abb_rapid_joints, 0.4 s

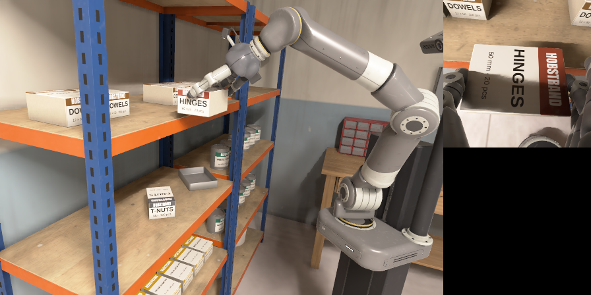R joints -72 35 -115 78 3 76 81, 616 -129 513, 55 -54 -63, -70 -72 0, 131, tips 0 -78 177, 30 100 175, 0 76 179, -30 98 175. Torso joints 732. Camera 903 672 592, -38 -88 -29, -92 38 6
MoveAbsJ [-71.7,34.7,-115.1,77.6,2.6,76.4,80.8], vmax, fine, tool0;
g_MoveTo 130.7;
Set_thumb [0.0,-78.2,177.5];
Set_index [30.3,99.5,174.8];
Set_middle [0.0,75.8,178.7];
Set_ring [-30.3,98.2,175.2];
Set_torso [731.7];

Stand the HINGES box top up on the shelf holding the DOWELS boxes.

MoveAbsJ [-50.7,28.2,-96.2,66.2,-0.9,75.1,81.1], vmax, fine, tool0;
g_MoveTo 116.3;
Set_thumb [0.0,-47.0,180.1];
Set_index [30.3,99.3,175.0];
Set_middle [0.0,25.8,177.8];
Set_ring [-30.3,98.4,175.2];
Set_torso [732.8];
